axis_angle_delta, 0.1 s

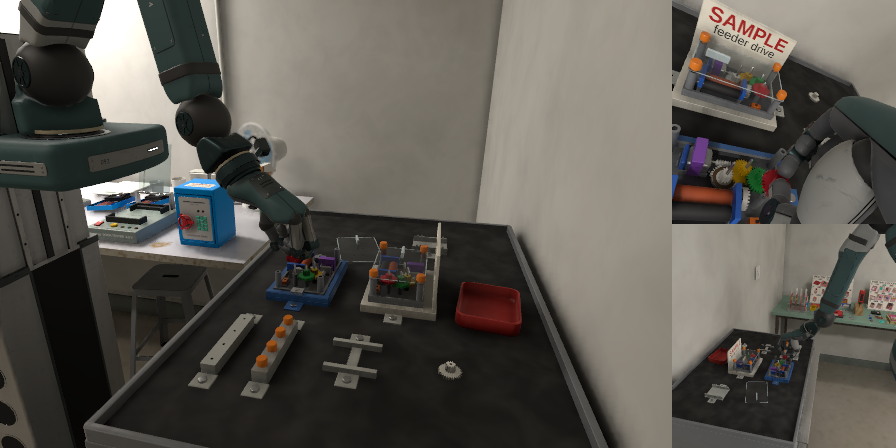R 523 -105 53, 13 13 -98, 88 -47 6, 0, tips 18 36 106, 19 56 108, 7 44 65. Base. Camera 711 -655 315, -21 92 -33, 97 23 1

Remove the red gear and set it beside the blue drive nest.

position: -0.2 0.9 0.2; rotation: 0.00 0.00 1.00 1.0; thumb: 0.1 0.6 -0.3; index: 0.0 -0.5 -0.2; middle: 0.0 0.1 -0.2
base: 0.0 0.0 0.0
